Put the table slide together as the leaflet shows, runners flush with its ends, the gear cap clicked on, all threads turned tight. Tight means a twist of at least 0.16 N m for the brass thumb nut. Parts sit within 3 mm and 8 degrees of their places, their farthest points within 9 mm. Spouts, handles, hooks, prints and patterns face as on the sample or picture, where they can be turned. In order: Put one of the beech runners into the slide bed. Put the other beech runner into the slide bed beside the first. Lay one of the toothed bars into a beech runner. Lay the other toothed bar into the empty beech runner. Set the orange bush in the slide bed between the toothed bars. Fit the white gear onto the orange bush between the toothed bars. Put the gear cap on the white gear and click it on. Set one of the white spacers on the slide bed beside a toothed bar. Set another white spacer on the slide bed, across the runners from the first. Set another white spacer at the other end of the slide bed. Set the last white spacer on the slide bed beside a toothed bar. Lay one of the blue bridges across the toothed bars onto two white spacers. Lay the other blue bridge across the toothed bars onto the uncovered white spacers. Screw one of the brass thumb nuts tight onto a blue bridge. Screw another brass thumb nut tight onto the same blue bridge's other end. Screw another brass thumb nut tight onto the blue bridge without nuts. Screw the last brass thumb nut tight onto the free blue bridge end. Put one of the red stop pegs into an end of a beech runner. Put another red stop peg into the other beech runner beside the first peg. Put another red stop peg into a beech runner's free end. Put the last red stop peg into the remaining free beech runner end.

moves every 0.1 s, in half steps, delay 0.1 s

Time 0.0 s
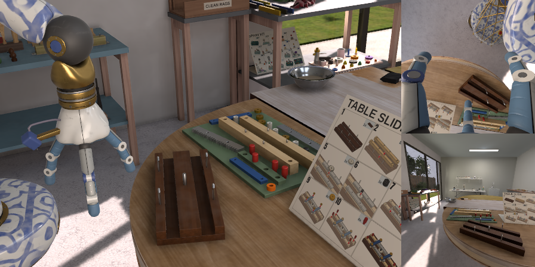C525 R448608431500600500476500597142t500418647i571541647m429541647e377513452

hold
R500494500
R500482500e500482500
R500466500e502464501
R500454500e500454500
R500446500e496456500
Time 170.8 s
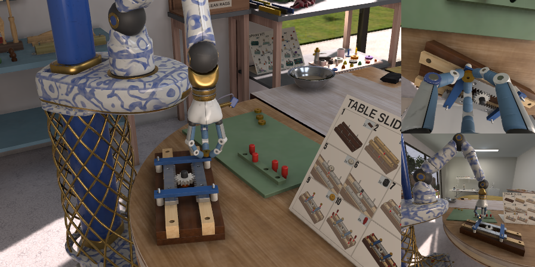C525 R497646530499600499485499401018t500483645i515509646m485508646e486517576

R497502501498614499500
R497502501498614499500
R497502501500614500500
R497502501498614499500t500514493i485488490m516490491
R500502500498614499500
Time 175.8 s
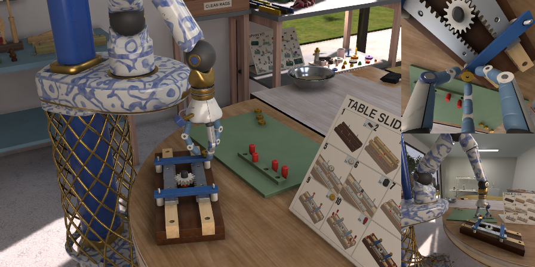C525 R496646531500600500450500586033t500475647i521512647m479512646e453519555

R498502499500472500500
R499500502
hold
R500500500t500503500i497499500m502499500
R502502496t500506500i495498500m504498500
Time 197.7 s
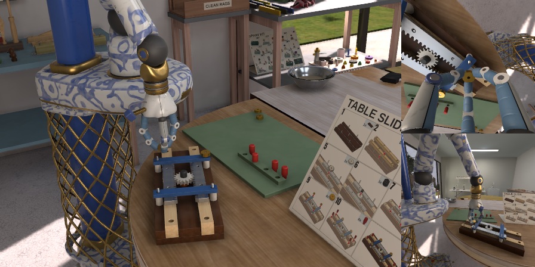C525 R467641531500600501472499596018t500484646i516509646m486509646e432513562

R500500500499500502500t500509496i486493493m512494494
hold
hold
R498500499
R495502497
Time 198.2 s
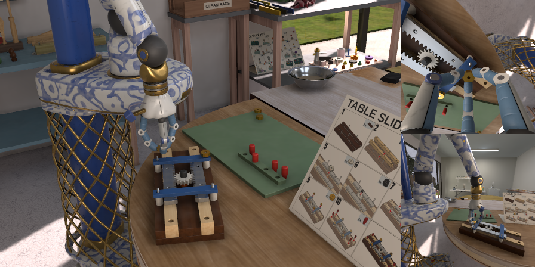C525 R467641530500600500471500596018t500483646i516509646m485509646e432513561

R492504494499500502500
R490504493
R490502493
R490502493499500502500
R492504494
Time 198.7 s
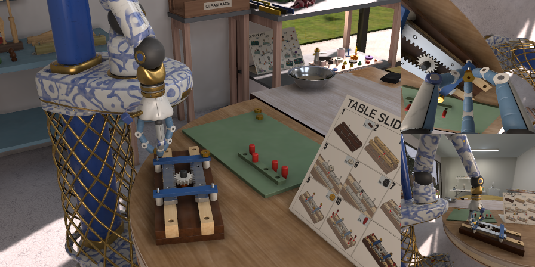C525 R465642529499600500471500596018t500483646i516509646m485509646e431513561

R496506498
R498508499
R500508500
R500508500
R500508500
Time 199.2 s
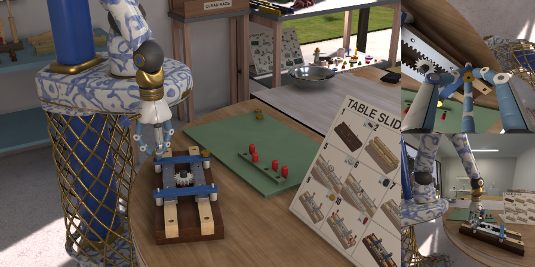C525 R464644528498600499471500596018t500483646i516509646m485509646e431514560

R500510500
R500510500
R500508500
R500504500
Rt500511495i485491491m514493492
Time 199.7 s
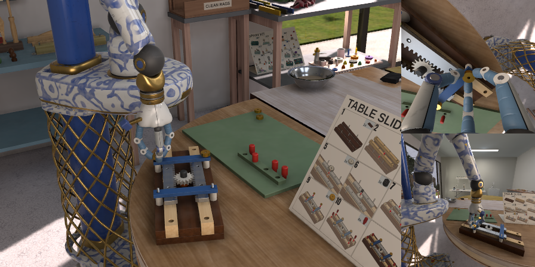C525 R464646528498600499471500596018t500484646i515509646m485509646e432516558

Rt500512494i483490490m516492491
Rt501514493i481489488m518491490
R500502500500510500500
R500502500498550499500
R500502500498590499500
R500502500500612500500
R500502500500616500500
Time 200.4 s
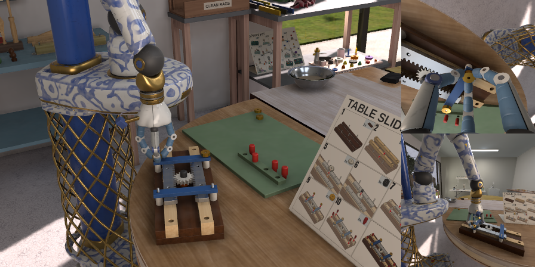C525 R464646528498600499514502599018t500484646i516509646m486509646e438514560

R499502502498616499500
R499502502499616497500
R497502501499616497500
R498502499501616498500
R500502500500616500500
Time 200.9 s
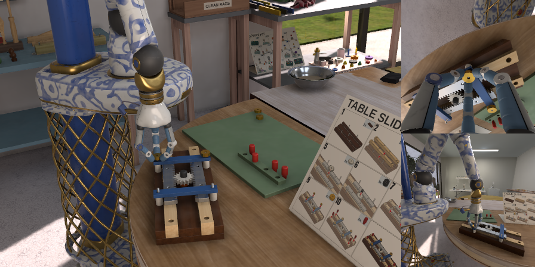C525 R464646528499600498587502548018t500484646i515509646m486509646e445512562

R499502502498616499500
R499502502498616499500
R500502500498616499500
R498502499500616500500
R498502499498616499500
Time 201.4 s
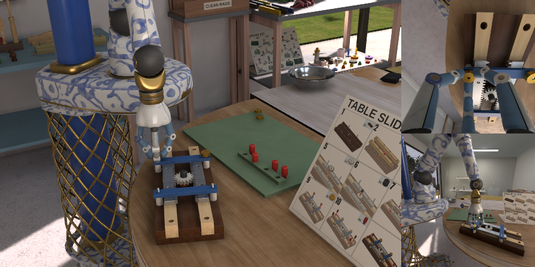C525 R464646528498600498581500441018t500484646i516509646m486509646e457511565

R498502499498616499500
R498502499498618499500
R498502499498616499500
R498502499496616498500t501513494i480491489m515491491
R498502499496616498500
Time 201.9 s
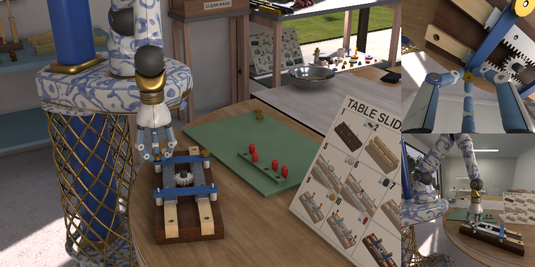C525 R464646528498600499502499400018t500484646i516508646m487509646e464512567

R498502499498616499500
R496502498498618499500
R498502499497616501500
R497502501497616501500
R497502501497618501500t501514493i480491489
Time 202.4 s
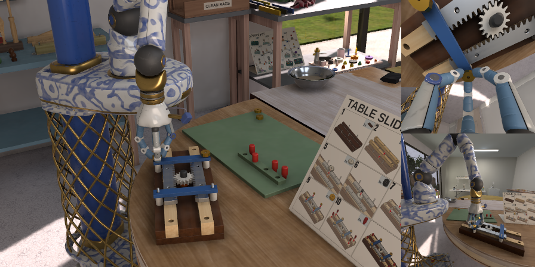C525 R465646528498600499416498446018t500483646i516508646m486508646e474514570

R496502500497616501500
R496504500498616499500
R498504499498618499500
R498502499497616501500
R497502501497616501500
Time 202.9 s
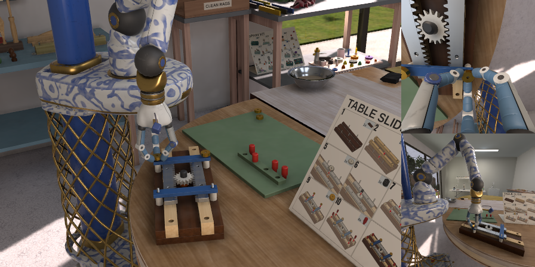C525 R465646528499600500411499545018t500482646i515508645m486507646e484518573

R497502501498616499500
R497502501498616499500
R497502501497606501500
R497502501497566501500t501515493m518493491
R497502501500526500500
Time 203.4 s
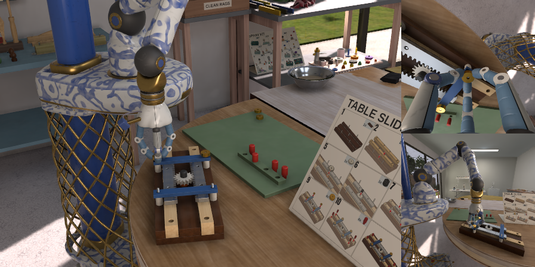C525 R465646528499600499490501599018t500483646i515509645m485507646e494523576

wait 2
R500500500500500500500
hold
Rt501514493i482489489m518493490
hold
R500500500
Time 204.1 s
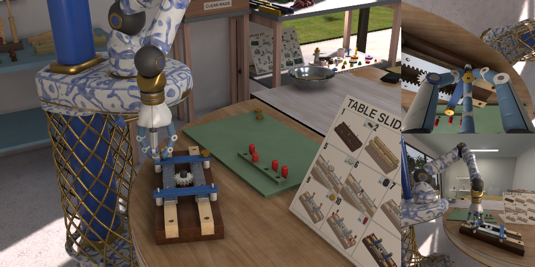C525 R465646528500600499501501600018t500483646i515509646m485508646e495524576

hold
hold
hold
R499500502500498500500t501513494i484490491m516494492
R497502501500496500500t500506498i492495497m508497497
R497502501502488501500t500499500i500501500m500500501
